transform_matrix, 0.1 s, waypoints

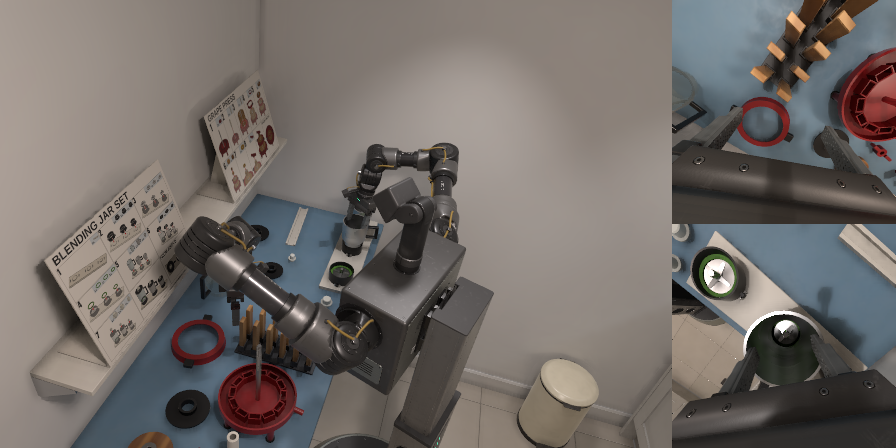R 457 -492 154, 6 16 -98, 95 -30 0, 72. L 480 160 202, 0 0 -100, -71 71 0, 110. Base. Camera -281 976 1364, 39 -70 -60, -83 -55 10
right matrix: 0.298 0.953 0.056 0.457 0.939 -0.303 0.165 -0.492 0.174 0.003 -0.985 0.154; gripper: 0.072
left matrix: -0.708 -0.706 0.003 0.480 -0.706 0.708 -0.002 0.160 0.000 -0.004 -1.000 0.202; gripper: 0.110
base: 0.000 0.000 0.000

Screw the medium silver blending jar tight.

right matrix: 0.614 0.782 0.108 0.456 0.770 -0.624 0.135 -0.492 0.173 0.001 -0.985 0.154; gripper: 0.110
left matrix: -0.714 -0.700 0.001 0.480 -0.700 0.714 0.000 0.160 -0.001 0.000 -1.000 0.202
